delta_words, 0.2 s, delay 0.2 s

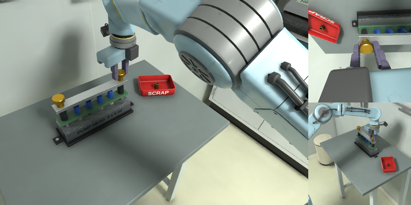R -58 378 520, 0 100 0, -62 0 -79, 28. Camera 527, 6 69 72, 100 -8 0

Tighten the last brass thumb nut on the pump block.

R right 1 near 1 cw 7 open 13
